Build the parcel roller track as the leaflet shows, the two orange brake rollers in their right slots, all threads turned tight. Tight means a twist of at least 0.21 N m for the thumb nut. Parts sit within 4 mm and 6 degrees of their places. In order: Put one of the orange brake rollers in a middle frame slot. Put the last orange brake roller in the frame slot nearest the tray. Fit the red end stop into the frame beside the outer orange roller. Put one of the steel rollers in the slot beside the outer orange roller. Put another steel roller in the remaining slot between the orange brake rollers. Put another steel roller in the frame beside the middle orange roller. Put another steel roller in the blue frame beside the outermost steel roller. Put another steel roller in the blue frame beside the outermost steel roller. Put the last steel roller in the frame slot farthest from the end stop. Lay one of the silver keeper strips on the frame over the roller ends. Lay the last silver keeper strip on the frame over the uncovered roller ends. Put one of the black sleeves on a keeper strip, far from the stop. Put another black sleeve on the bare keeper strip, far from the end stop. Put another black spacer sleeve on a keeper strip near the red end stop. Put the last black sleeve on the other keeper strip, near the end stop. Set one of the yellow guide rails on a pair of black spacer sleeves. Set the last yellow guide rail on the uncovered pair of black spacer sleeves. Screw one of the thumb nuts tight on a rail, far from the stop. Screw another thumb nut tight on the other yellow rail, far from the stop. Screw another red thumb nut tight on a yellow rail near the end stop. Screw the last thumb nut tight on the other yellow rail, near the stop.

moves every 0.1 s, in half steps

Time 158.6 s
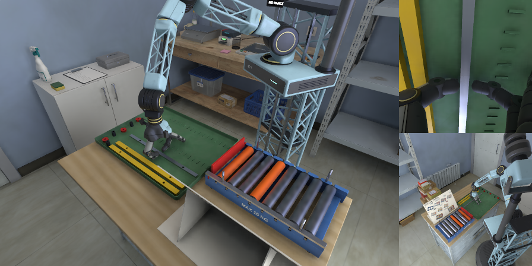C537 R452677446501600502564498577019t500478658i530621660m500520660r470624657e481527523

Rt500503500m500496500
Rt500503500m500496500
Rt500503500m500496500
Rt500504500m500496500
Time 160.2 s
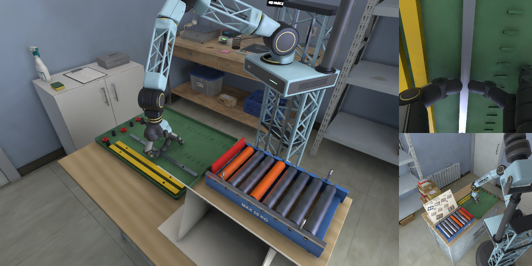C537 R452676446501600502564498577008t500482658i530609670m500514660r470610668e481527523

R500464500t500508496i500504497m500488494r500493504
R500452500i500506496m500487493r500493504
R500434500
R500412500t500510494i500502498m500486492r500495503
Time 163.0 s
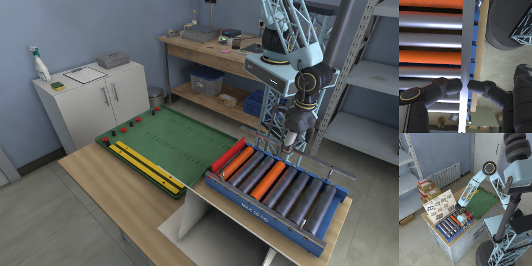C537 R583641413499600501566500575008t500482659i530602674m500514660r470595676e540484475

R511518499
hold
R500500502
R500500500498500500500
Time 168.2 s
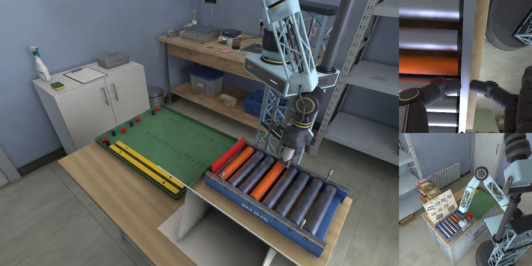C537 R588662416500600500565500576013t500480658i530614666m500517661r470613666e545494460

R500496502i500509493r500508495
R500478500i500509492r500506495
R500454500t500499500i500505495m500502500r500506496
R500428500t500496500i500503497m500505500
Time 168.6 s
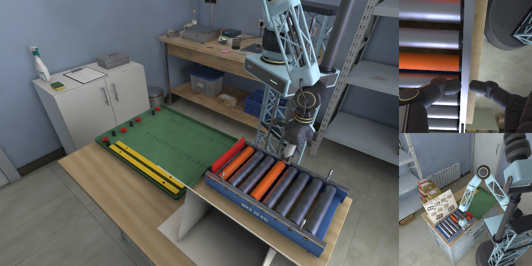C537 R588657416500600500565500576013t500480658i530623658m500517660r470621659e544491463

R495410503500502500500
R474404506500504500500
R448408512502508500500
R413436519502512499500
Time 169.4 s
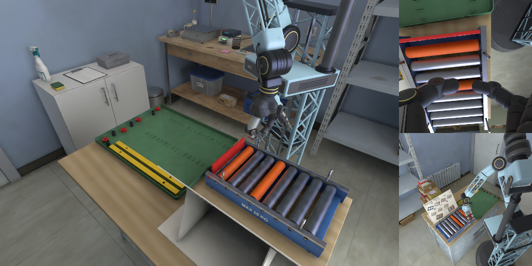C537 R552634424500600500578500563022t500477658i530624657m500522660r470624657e532477496

R368500531500520500500
R366500532500518500500
R366500532500518502500
R368500531500520502500
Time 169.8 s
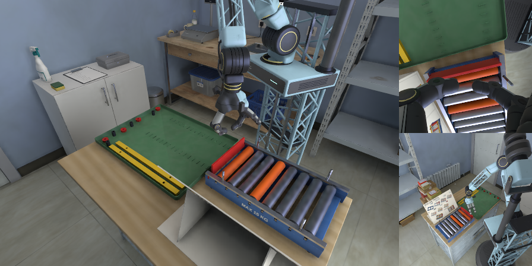C537 R523634431501600500586499551022t500477658i530624657m500522660r470624657e522479509

R368500531501520502500
R367500530502520500500
R367500528500520500500
R368500531500518502500
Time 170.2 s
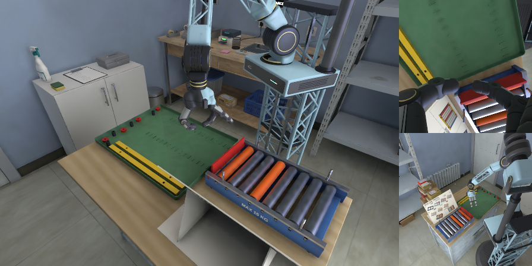C537 R494634437502600500593498538022t500477658i530624657m500522660r470624657e513484518

R368500533500518502500
R368500531500520502500
R368500531500520502500
R368500531501518502500e459542525
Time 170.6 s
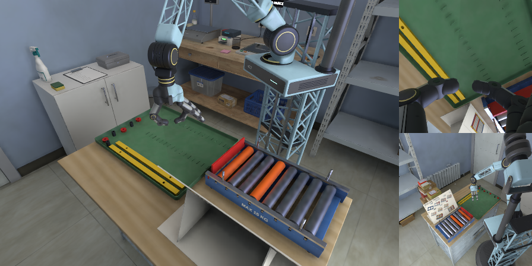C537 R465633444502600500597498524022t500477658i530624657m500522660r470624657e504491526

R369500529501518502500
R367502528500520502500
R367500530500520502500
R368500531500520502500
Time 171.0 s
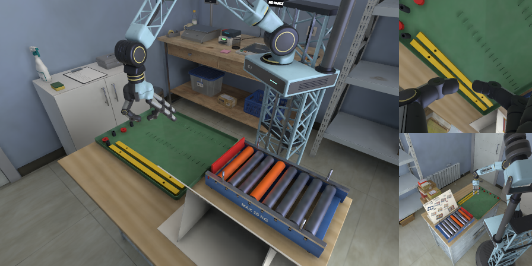C537 R436633451502600500599498510022t500477658i530624657m500522660r470624657e495502530

R369500529500518502500
R369500529500518502500
R369502529501520502500
R373506528501518502500
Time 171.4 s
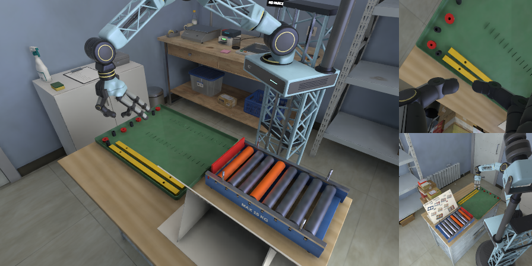C537 R411633457503600500600497497022t500477658i530624657m500522660r470624657e486516529

R380510525500516502500
R401532523500514502500
R430562515501510504500
R462584505501506504500
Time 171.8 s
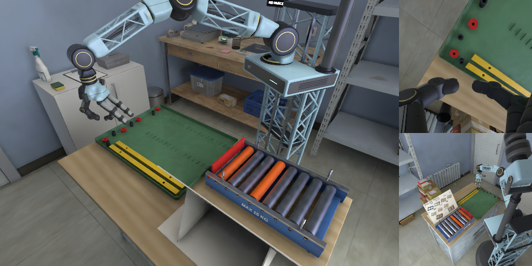C537 R389641462503600499599497487022t500477658i530624657m500522660r470624657e478535524

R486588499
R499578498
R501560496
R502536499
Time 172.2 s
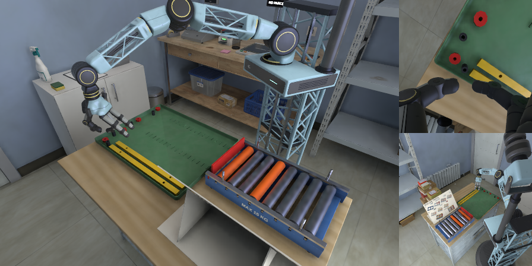C537 R387657462502600500599498486022t500477658i530624657m500522660r470624657e475545522

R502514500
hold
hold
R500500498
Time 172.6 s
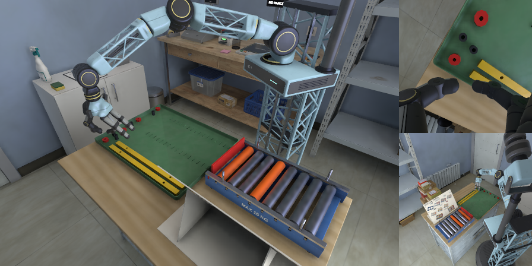C537 R387659462502600500599498486022t500477658i530624657m500522660r470624657e475546522

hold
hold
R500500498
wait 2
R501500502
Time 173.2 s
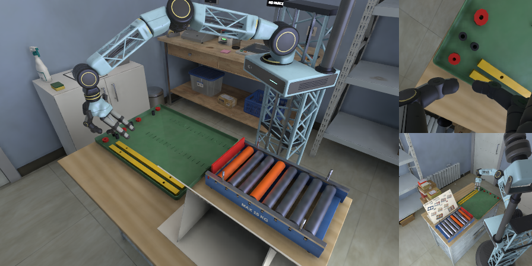C537 R387659461502600500599498486022t500477658i530624657m500522660r470624657e475546522

R508500517
R517500531
R523498547e502468548
R528500554
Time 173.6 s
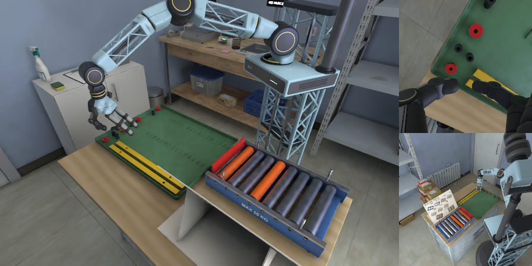C537 R391659469501600500599499486022t500477658i530624657m500522660r470624657e476541528

R525498550
R519498538
R509500521
hold
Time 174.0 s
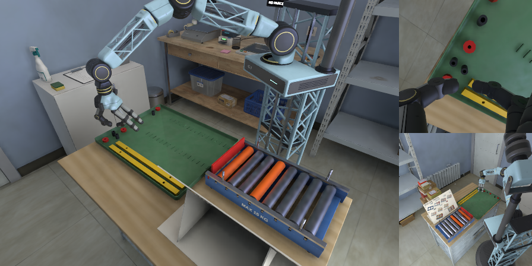C537 R394659476501600499599499486022t500477658i530624657m500522660r470624657e477535535

hold
hold
R502518500
R502536500
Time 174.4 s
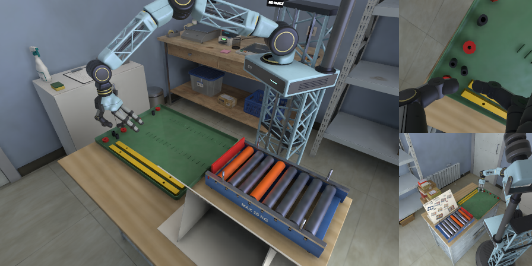C537 R395662476502600500599498486022t500477658i530624657m500522660r470624657e477536535

R500546498
R500542498
R500534500
R500528500
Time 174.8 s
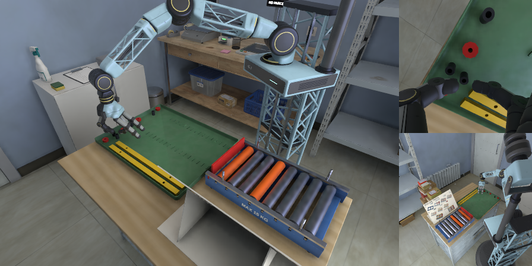C537 R394670476502600500599498486022t500477658i530624657m500522660r470624657e475542534

R500514500
hold
hold
R500500500t500504500m500498500
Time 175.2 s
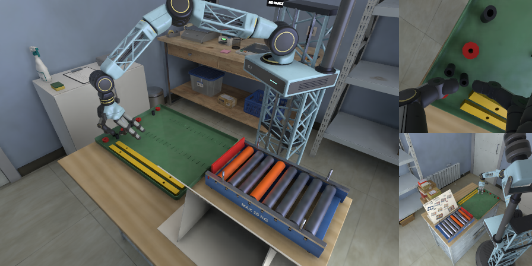C537 R395672476502600500599498486021t500477658i530624657m500521660r470624657e475543534

Rt500507500m500495500
hold
Rm500495500
Rt500503500m500495500
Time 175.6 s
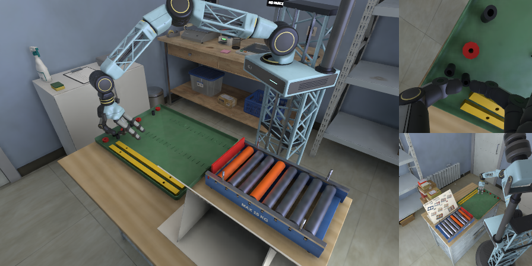C537 R394672476502600500599498486011t500483658i530624657m500517660r470624657e475543533

Rt500499500m500499500
Rt500500498i500499501m500498498r500499501
Rt500502497i500494505m500495496r500494505
Rt500504497i500493506m500493496r500493506
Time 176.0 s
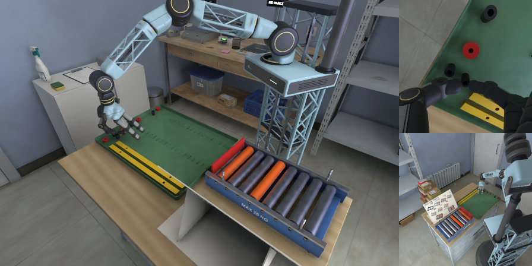C537 R394672476502600500599498486010t500482658i530621660m500516659r470621660e475543533

Ri500492506r500492506
Ri500492506r500492506
Ri500492506r500492506
Ri500492505r500492505
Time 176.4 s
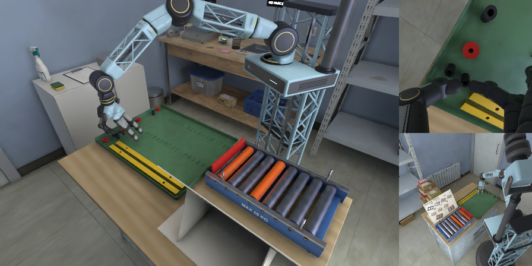C537 R394672476502600500599498486010t500482658i530612667m500516659r470612667e475543533

R500498500i500492505r500492505
R499488498i500492505r500492505
R498480493i500492505r500492505
R490484481i500492504r500492505
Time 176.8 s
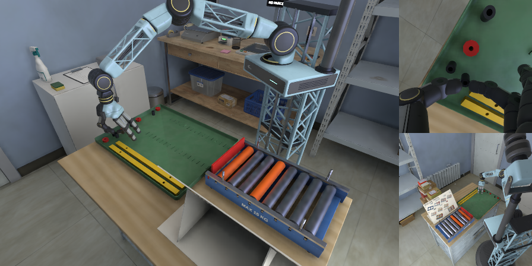C537 R394669475502600500599498486010t500482658i530602673m500516659r470602673e475542533

R485498471
R487512478i500495502r500496502
R496520493i500496502r500499500
R500512500
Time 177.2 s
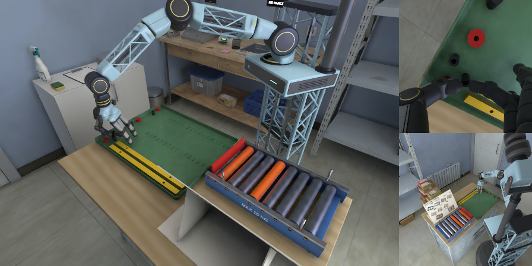C537 R392672471502600500599498486010t500482658i530596676m500516659r470597675e474546529

Rr500499500
Rr500497501
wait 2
R500500500
Rt500502499m500496499
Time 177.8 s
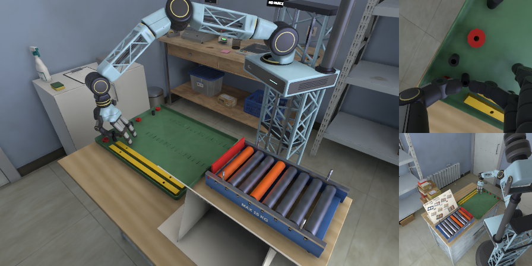C537 R392672471502600500599498486010t500482658i530594676m500516659r470595676e474547529

Rt500499500m500499500
Rm500501500
Rt500499500
Rt500498500m500502500
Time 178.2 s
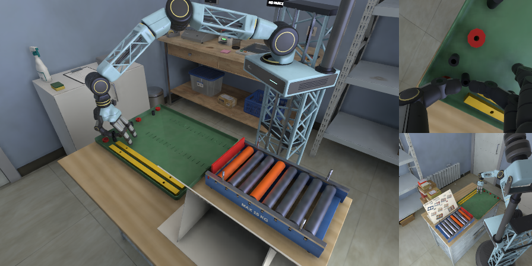C537 R392672471502600500599498486011t500481658i530594676m500516659r470595676e474547529

Rt500495500i500515492m500505500r500514492
Ri500520489r500520489
Ri500523485r500520488
Ri500515489r500517488
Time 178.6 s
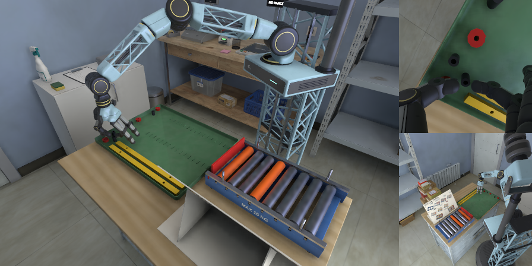C537 R392672471502600500599498486020t500477658i530613666m500520660r470613666e474547529

Ri500511492
R500492500i500506495m500501500r500507494
R500480500i500504497r500504497
R500468500
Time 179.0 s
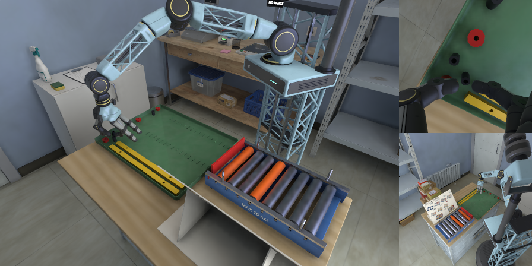C537 R392670471502600500599498486022t500476658i530624658m500521660r470623658e474545529

R500460500i500501499
R500460500
R500464500501500502500
R500476500i500503497
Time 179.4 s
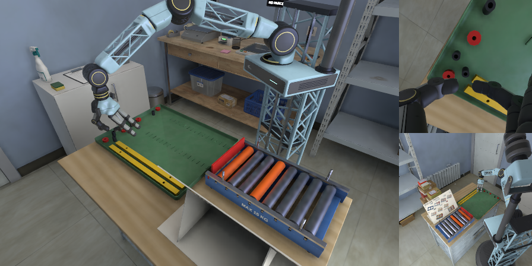C537 R392662471501600500599499486022t500476658i530622660m500521660r470625657e476539530

hold
hold
hold
R500498500
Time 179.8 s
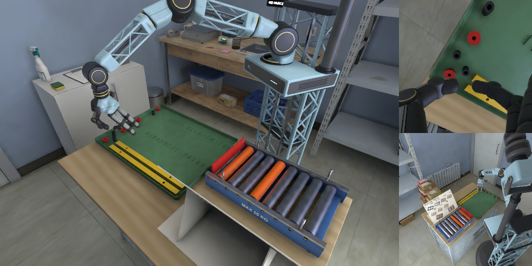C537 R392661471500600500599500486022t500476658i530622659m500521660r470625657e476539530

hold
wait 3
Rt500498503m500503503
Rt500483514m500517513
Rt500461521m500542520
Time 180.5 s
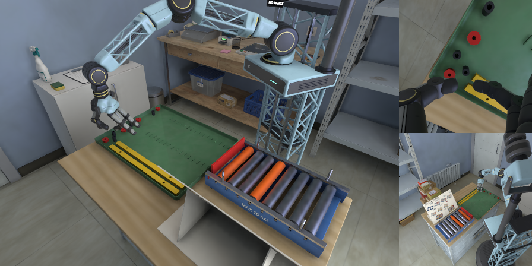C537 R392660471500600500599500486031t500472662i530622659m500526665r470625657e476539530

Rt500445516m500556515
Rt500447505m500549505
Rt500468499m500530498
Rt500482496
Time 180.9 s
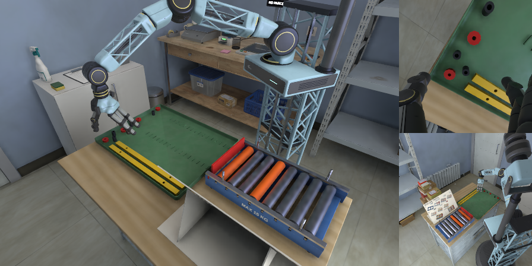C537 R392660471500600500599500486148t500414678i530622659m500586679r470625657e476539530

hold
hold
R500478500t500501499i500502498m500497500
R500454502t500506500m500493500
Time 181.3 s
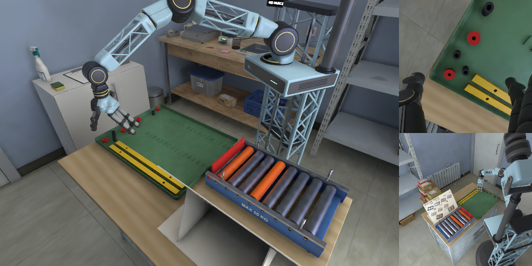C537 R392659471500600500599500486152t500409676i530622659m500589678r470625657e477538530

R500428502t500509500m500490500
R505414505500506500500t500510500i500503497m500490500
R517406529500522500500t500510499m500490499e527428534
R537410559499538498500t500508499m500490499
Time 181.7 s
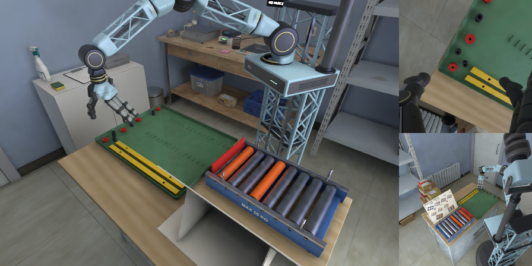C537 R393641473500600500598500479132t500421676i530621660m500576679r470625657e481525534

R552442587497556497500t500507499m500490499
R565476601499570496500t500506500m500490500
R570496608499574496500t500507500m500489500
R572498609497574495500t500508500m500489500
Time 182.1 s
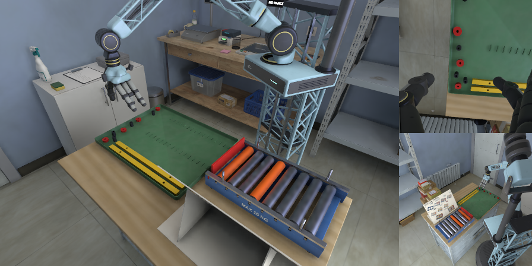C537 R404634491500600499581499441114t500427676i530621661m500565678r470625657e492506546

R573500611497574495500t500509500m500489500
R571500611497574497500t500509500m500489500
R570504608499574498500t500509500m500488500
R567510603499570498500t500509500m500488500
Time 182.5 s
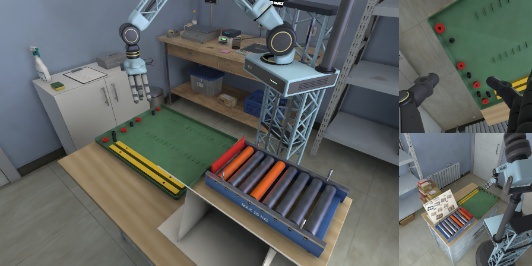C537 R420634515500600496537496407092t500436676i530621661m500551678r470625657e504491555

R554538582499556498500t500509500m500488500
R537568557499538498500t500509500m500488500
R517582529499520498500t500509500m500488500
R506580510t500510500m500488500
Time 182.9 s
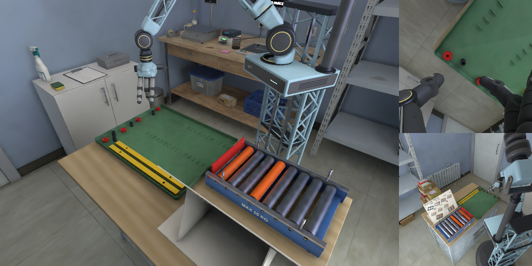C537 R430646531500600494499494400064t500447676i530621661m500535678r470625657e505492559

R502566500t500511500m500489500
R500550498t500511500m500496500
R500526500t500512500m500496500
Rt500512500
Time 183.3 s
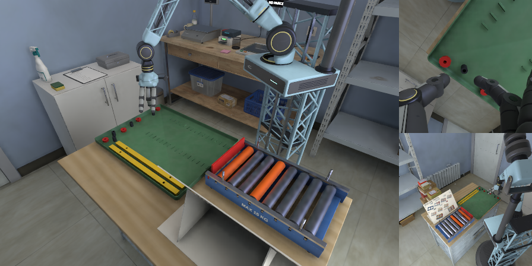C537 R430658531500600494499494400044t500459676i530621661m500526678r470625657e499498558

Rt500512500
Rt500503499m500496499
Rt500510497i500501499m500483495r500497502
R500502500t500503500i500504496m500501500r500500499
